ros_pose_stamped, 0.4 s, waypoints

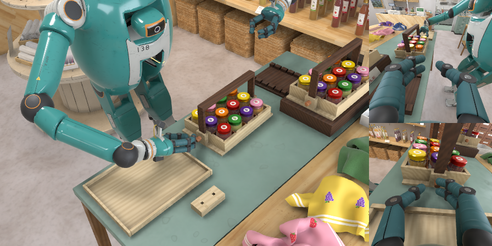R 477 -165 840, 8 94 -34, 98 -1 21, 20, tips 0 -19 146, 12 18 147, -12 18 147. L 357 336 960, 8 -97 -24, -100 -8 0, 20, tips 0 19 145, 12 -18 147, -12 -18 147. Base. Camera 1194 -779 1711, -58 49 -65, 70 71 -8
right_pose: {position: {x: 0.4773, y: -0.1645, z: 0.8404}, orientation: {x: -0.538, y: -0.618, z: -0.462, w: 0.338}}
right_gripper: {position: 0.0199}
right_thumb: {thumb_x: 0.0000, thumb_y: -0.0190, thumb_z: 0.1456}
right_index: {index_x: 0.0115, index_y: 0.0184, index_z: 0.1469}
right_middle: {middle_x: -0.0115, middle_y: 0.0177, middle_z: 0.1466}
left_pose: {position: {x: 0.3565, y: 0.3357, z: 0.9598}, orientation: {x: 0.577, y: -0.535, z: 0.454, w: 0.418}}
left_gripper: {position: 0.0201}
left_thumb: {thumb_x: 0.0000, thumb_y: 0.0191, thumb_z: 0.1451}
left_index: {index_x: 0.0115, index_y: -0.0183, index_z: 0.1466}
left_middle: {middle_x: -0.0115, middle_y: -0.0181, middle_z: 0.1468}
base: {forward: 0.0000, left: 0.0000, turn_left: 0.000}

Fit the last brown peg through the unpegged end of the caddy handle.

right_pose: {position: {x: 0.4761, y: -0.1552, z: 0.8403}, orientation: {x: -0.538, y: -0.618, z: -0.462, w: 0.339}}
right_gripper: {position: 0.0205}
right_thumb: {thumb_x: 0.0000, thumb_y: -0.0191, thumb_z: 0.1456}
right_index: {index_x: 0.0115, index_y: 0.0182, index_z: 0.1469}
right_middle: {middle_x: -0.0115, middle_y: 0.0183, middle_z: 0.1466}
left_pose: {position: {x: 0.3567, y: 0.3357, z: 0.9596}, orientation: {x: 0.577, y: -0.535, z: 0.453, w: 0.418}}
left_gripper: {position: 0.0204}
left_index: {index_x: 0.0115, index_y: -0.0184, index_z: 0.1467}
left_middle: {middle_x: -0.0115, middle_y: -0.0184, middle_z: 0.1467}
base: {forward: 0.0001, left: 0.0000, turn_left: 0.000}
